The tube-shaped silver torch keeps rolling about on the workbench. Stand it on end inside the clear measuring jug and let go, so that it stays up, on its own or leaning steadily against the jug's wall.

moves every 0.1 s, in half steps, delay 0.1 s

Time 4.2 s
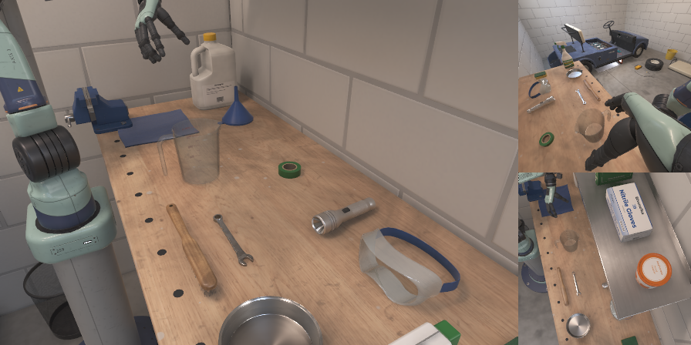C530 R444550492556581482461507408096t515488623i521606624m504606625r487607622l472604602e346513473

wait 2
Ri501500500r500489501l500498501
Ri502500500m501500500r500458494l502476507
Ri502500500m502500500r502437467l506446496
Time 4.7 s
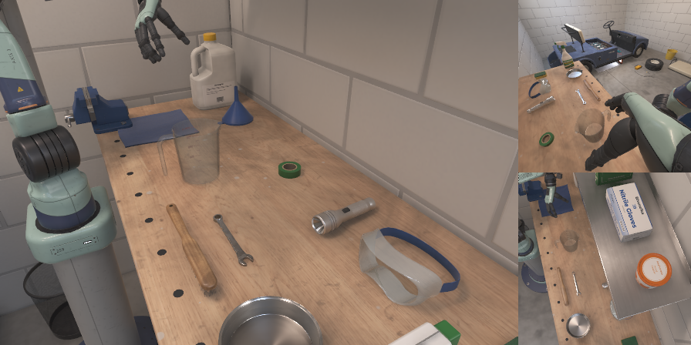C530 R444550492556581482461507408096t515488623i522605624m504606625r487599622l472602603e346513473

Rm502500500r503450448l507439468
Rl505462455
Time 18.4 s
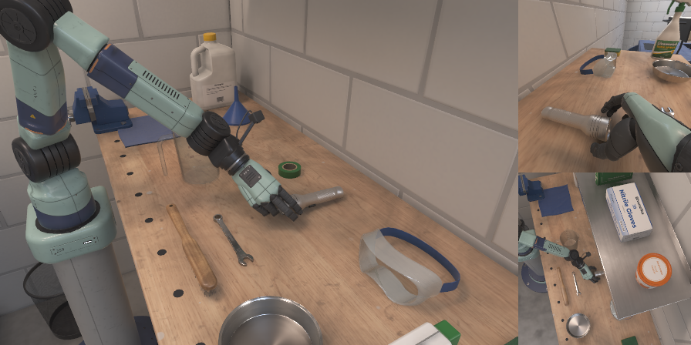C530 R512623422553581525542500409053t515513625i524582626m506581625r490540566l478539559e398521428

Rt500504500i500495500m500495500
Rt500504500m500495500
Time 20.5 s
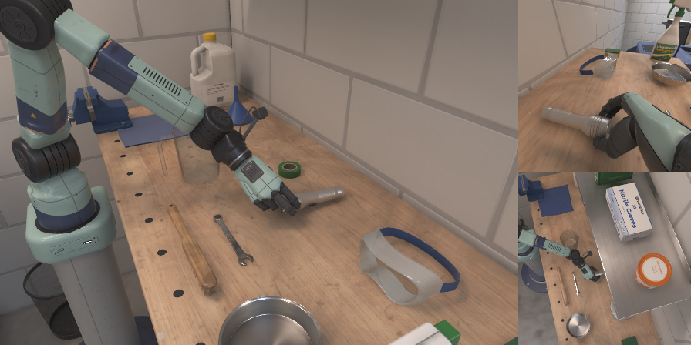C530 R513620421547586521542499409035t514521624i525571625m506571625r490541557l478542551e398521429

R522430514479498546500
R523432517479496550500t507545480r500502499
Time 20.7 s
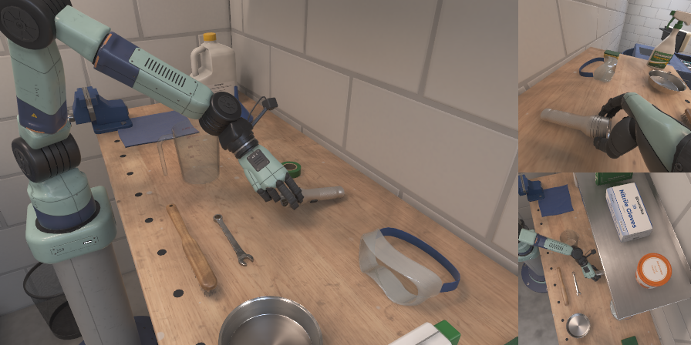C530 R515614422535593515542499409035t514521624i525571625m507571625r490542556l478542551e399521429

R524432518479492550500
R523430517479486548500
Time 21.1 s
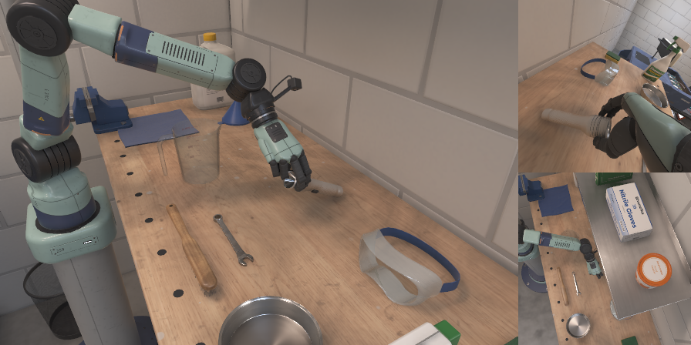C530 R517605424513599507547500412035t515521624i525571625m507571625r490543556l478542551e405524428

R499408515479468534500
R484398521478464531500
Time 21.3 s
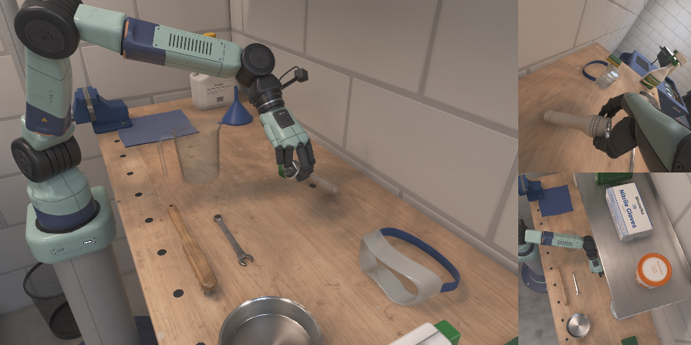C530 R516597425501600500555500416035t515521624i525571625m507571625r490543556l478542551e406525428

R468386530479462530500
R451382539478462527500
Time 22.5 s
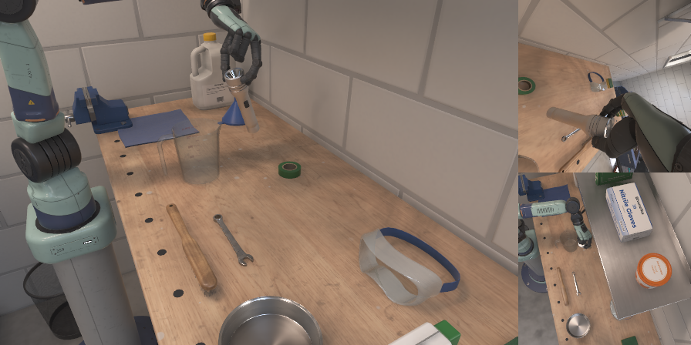C530 R482554448480589460589500455035t518520625i522571626m506570625r490543556l478542551e375511449

R387468582467462514500
R393480574466462511500
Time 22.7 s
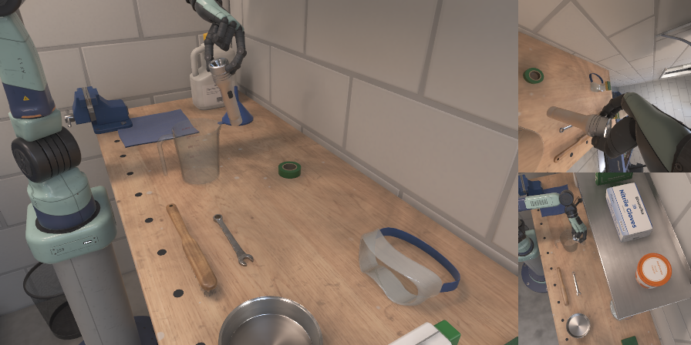C530 R473551454481585450593500464035t518520625i522571626m506570625r490543556l478542551e366510455

R405488569466462511500
R419492556467464510500t502546480m500479492
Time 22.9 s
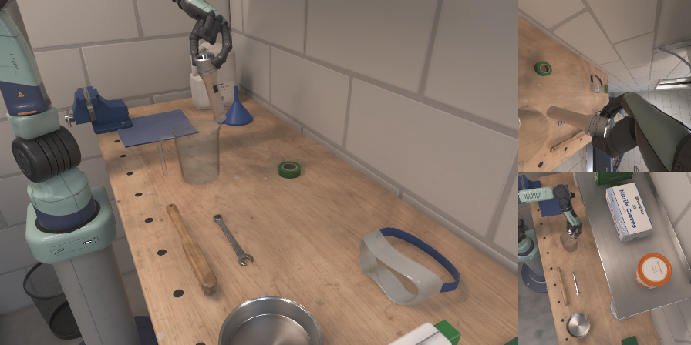C530 R466550459485580441597499474035t518520625i522571626m506570625r490543556l478542551e356511463

R439496544471468507500
R457498529477474505500
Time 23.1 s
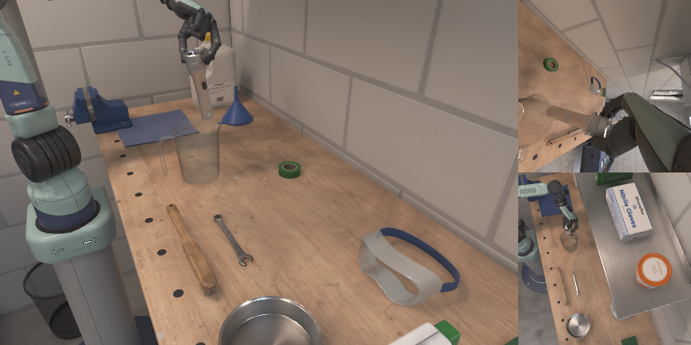C530 R461549463489574434599500483035t517520625i523571626m507570625r490543556l478542551e349512467

R471498520483478502500
R483498511487486502500e470508504
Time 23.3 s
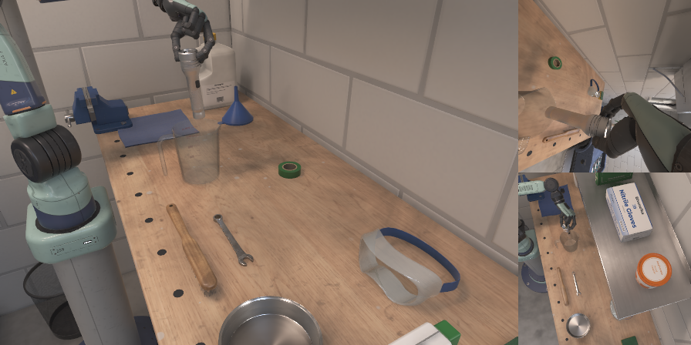C530 R458549465492570429599500489036t517520625i523571626m507571625r490543556l478542551e344513469

Re483504498
hold
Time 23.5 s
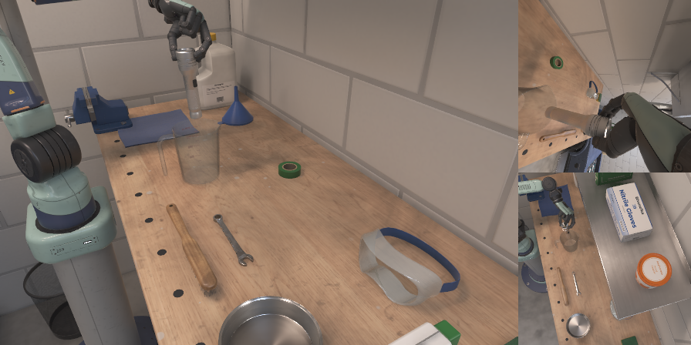C530 R457549465494568427600500492036t517520625i523571626m507571625r490543556l478542551e342514470

hold
hold
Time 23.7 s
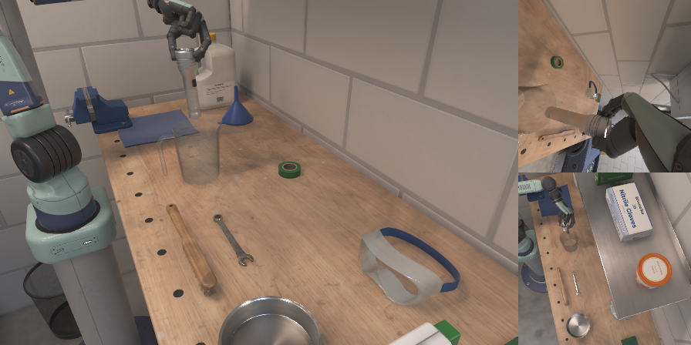C530 R457549465494568427600500493036t517520625i523571626m507571625r490543556l478542551e342514469

hold
R501528503t502546480m499478491
R500560504501500503500
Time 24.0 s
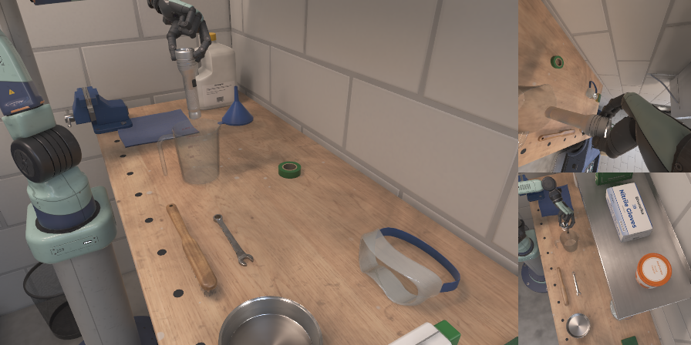C530 R457550465494568427600500493035t516520625i523571626m507571625r490543556l478542551e343514469

R502600508502500505500
R502626508502500508500
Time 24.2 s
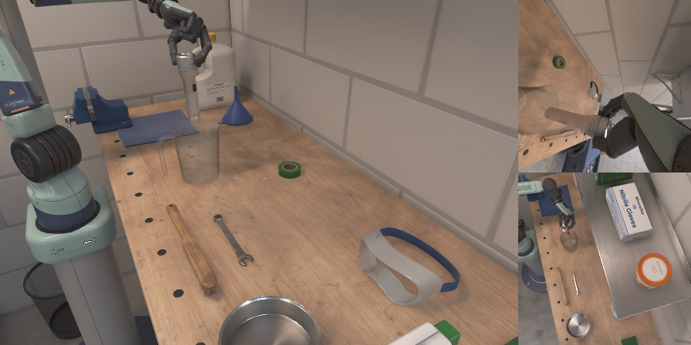C530 R457555466494568427600501492035t516520625i523571626m507571625r490543556l478542551e343513469

R504642509
R501646507
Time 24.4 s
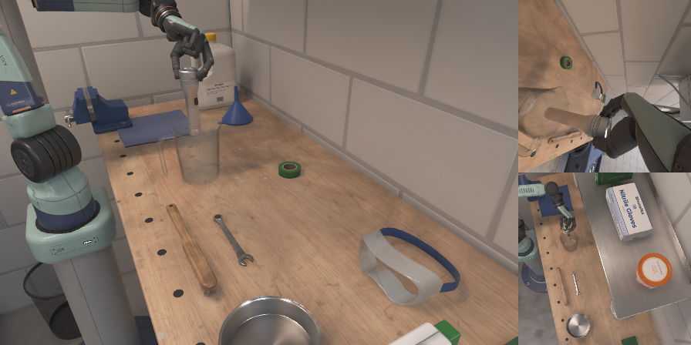C530 R457565466492568427600504492035t516520625i523571626m507571625r490543556l478542551e347512467

R500634504
R498616504
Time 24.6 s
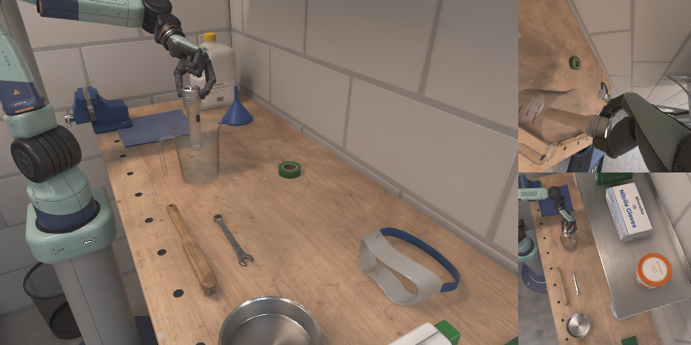C530 R457576467492568427600504492035t516520625i523571626m507571625r490543556l478542551e351511465

R499588502
R499564502502498501500
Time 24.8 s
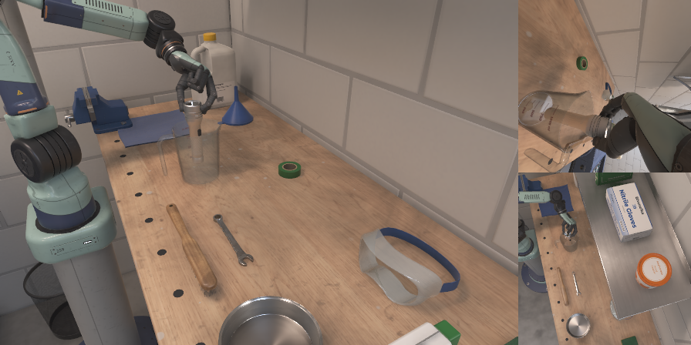C530 R457584467492568427600504492035t516520625i523571626m507571625r490543556l478542551e355511462

hold
R500518500
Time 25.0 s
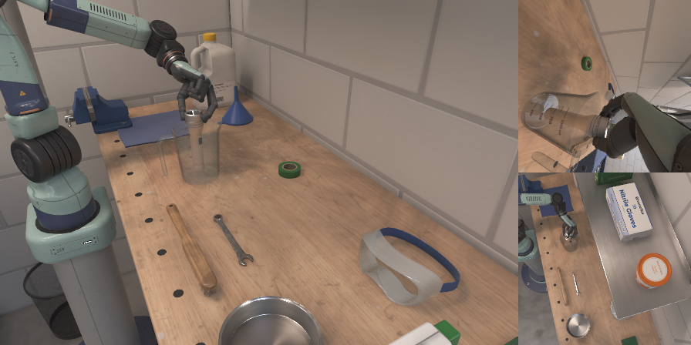C530 R457588467492568427600504493035t516520625i523571626m507571625r490543556l478542551e358510461

hold
hold
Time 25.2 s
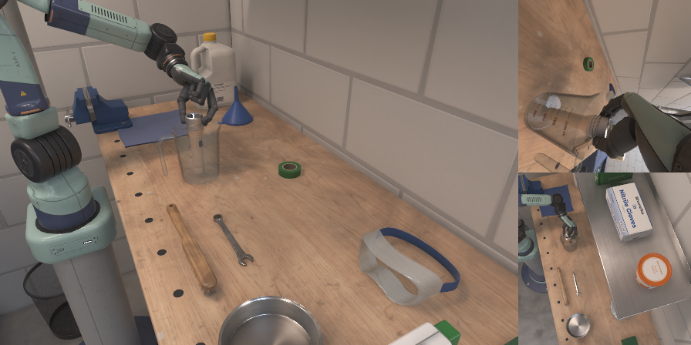C530 R457589467492569428600505493035t516520625i523571626m507571625r490543556l478542551e358510460

Rt502546480i498475492
hold
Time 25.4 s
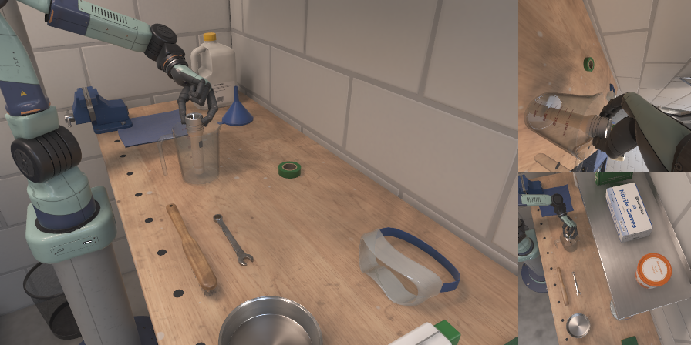C530 R457589467492569428600505493035t515520625i523571626m507571625r490543556l478542551e358510460

R500500500
R500504500
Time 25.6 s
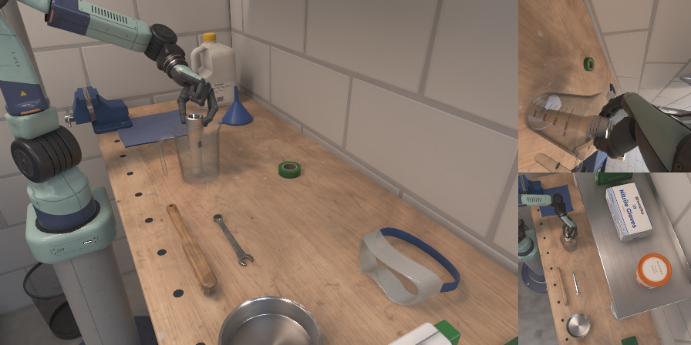C530 R457589467492569428600505493035t513521624i524571626m507571625r490543556l478542551e358510460

R502508501
R502514501
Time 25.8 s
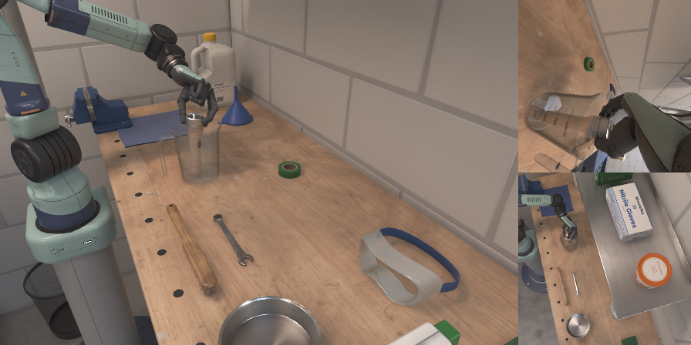C530 R457589467492569428600505493035t512521624i524571626m507572625r490543556l478542551e359510460

R502514501t507545480i497476492
R500516500
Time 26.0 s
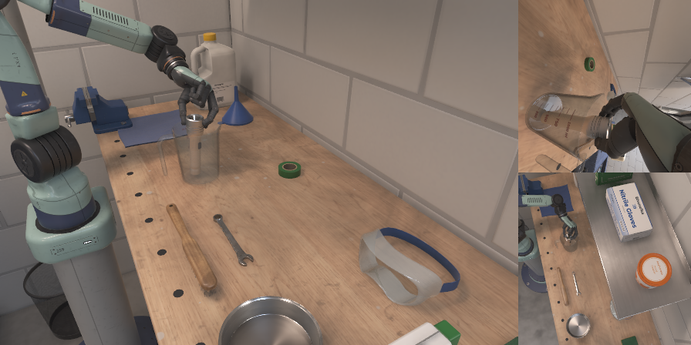C530 R457591467492569428600505493035t512521624i524571626m507572625r490543556l478542551e360510459

R499516502
R499516502
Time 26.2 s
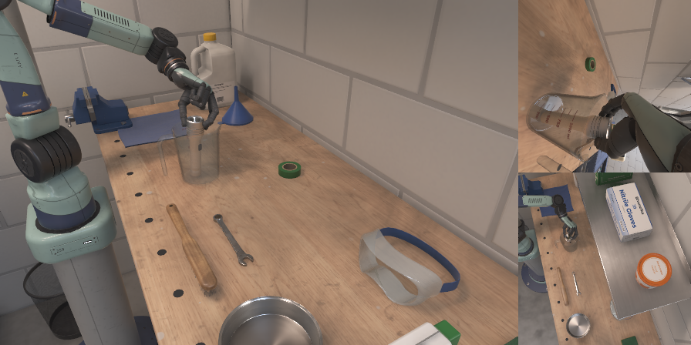C530 R458591467492568428600504493035t512521624i524570626m507571625r490543556l478542551e361510459

R500498500t509545480i497477492m498477490
hold
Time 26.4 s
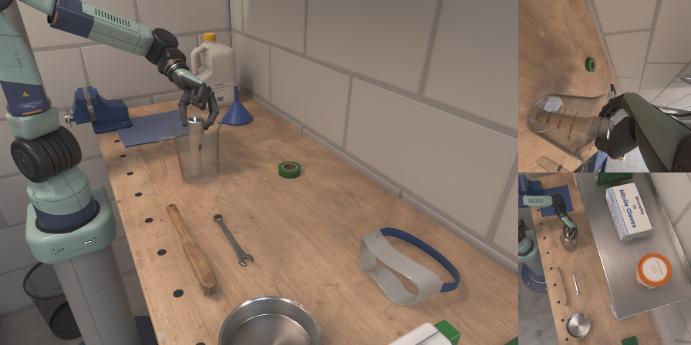C530 R458592467492568427600504493035t511520624i524570625m507571625r490543556l478542551e362510458

hold
hold
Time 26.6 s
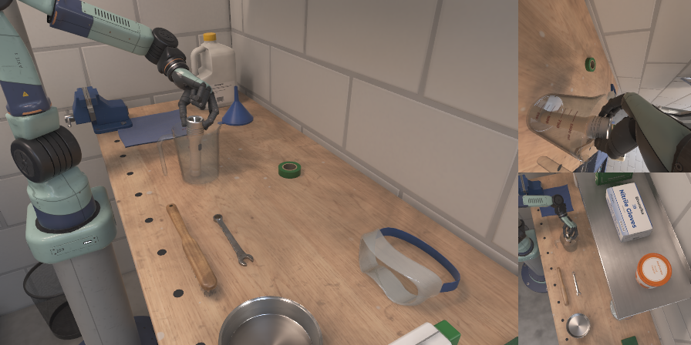C530 R458591467492568428600504493035t512520624i525570625m507571625r490543556l478542551e361510459

Rt509546480
hold
Rt505528493i498487497m499487496
Rt500503500i500499500m500499500
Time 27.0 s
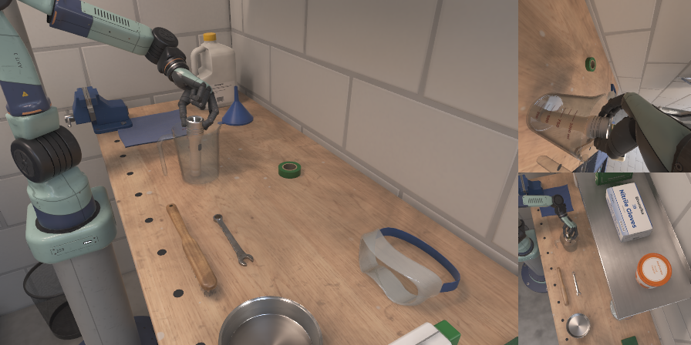C530 R458591467492569428600505493036t513520624i525570626m507571625r490543556l478542551e361510459

Rt500498500i500502500m500502500
Rt500497499i500504500m500504500
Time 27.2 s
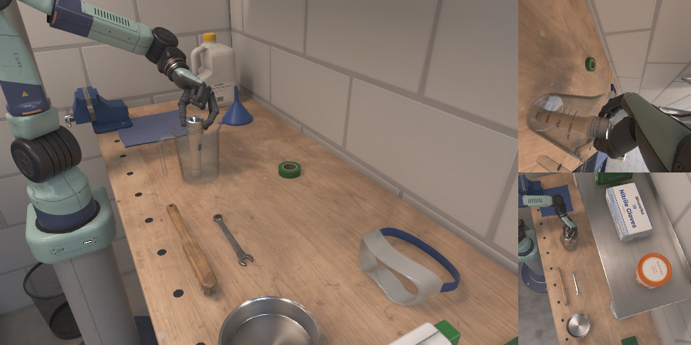C530 R458591467492569428600505493040t513517625i525572626m507573626r490543556l478542551e361510459

Rt501492499i500509500m500509500r500499502l500499501
R498500499t502487499i499515499m500515499r500498504l500498503
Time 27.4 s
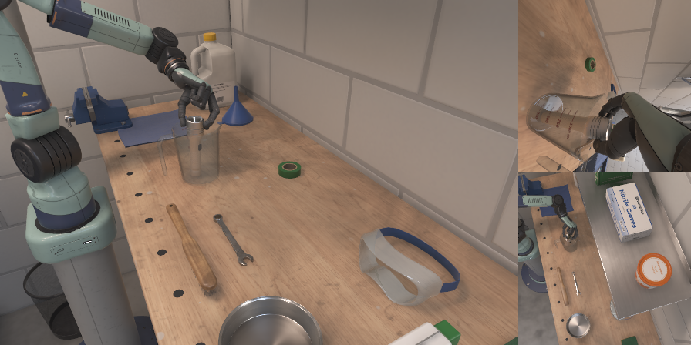C530 R458591467492569428600505493045t513515624i525575626m507576626r490543556l478542551e361510459

Rt502492500i499510500m500509500r500497505l501498506
Rt501498501i499504500m500503500r500499506l500499504
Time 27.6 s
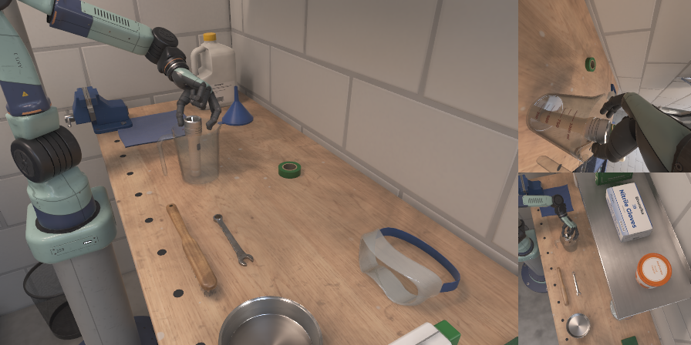C530 R457591467492569428600505493063t515507624i524585625m507586625r490541559l478540554e360510459

Rl500500502
Rt500502500r500501503l500500502
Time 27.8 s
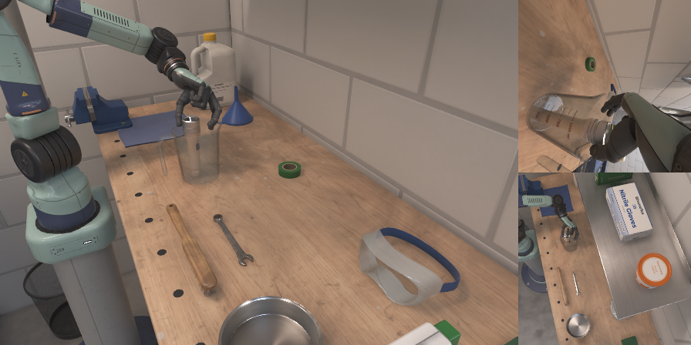C530 R457591467492569428600505493062t515508625i524585626m507585625r490541563l478540556e360510459

R501492503r500500502
R501476507r500500502
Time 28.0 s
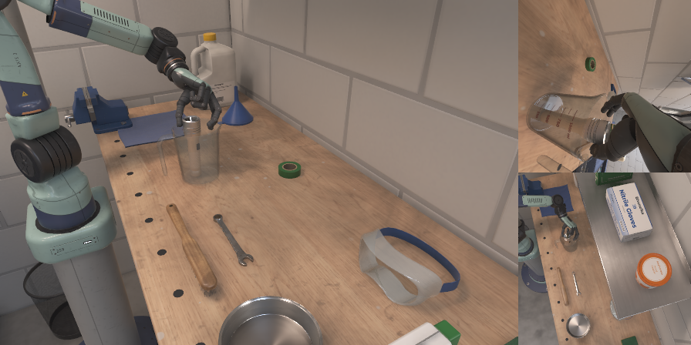C530 R457591467492569428600505493061t515508624i524584626m507584625r490541564l478540557e360510459

R502446513t500501500l500500501
R502412522r500499501
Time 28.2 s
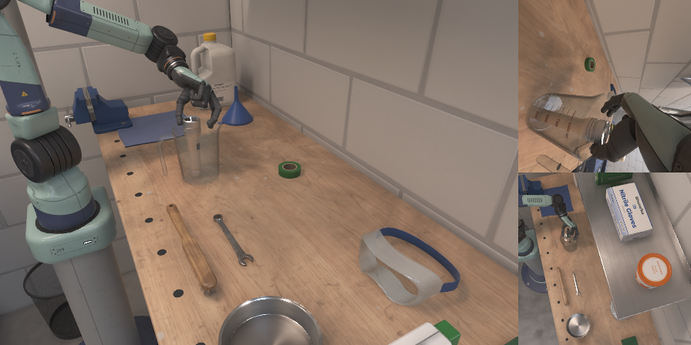C530 R458587468492569428600505493061t515509624i524584626m507584625r490541565l478540558e359510460

R503386531l501500501
R504372543
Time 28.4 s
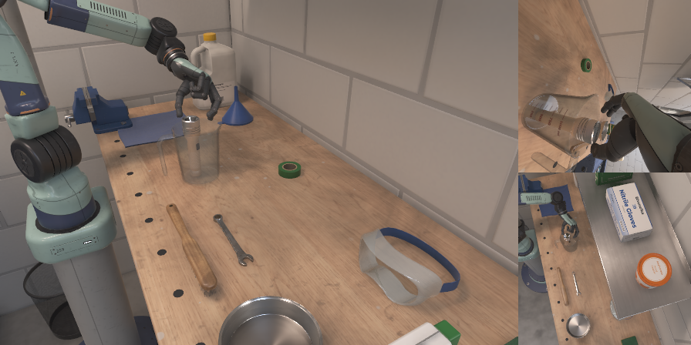C530 R458581469492569428600505493060t515509624i524584626m507584625r490540566l478540558e355511462

R504374548
R503390545l500499501
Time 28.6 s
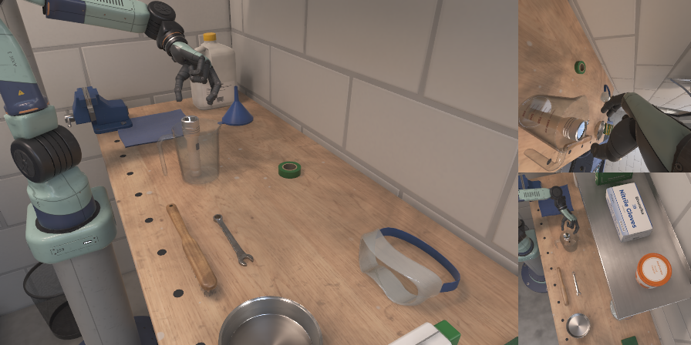C530 R458571473492569428600504493060t515509624i524584626m507584625r490540566l479540559e354511462

R503418536
R502450522
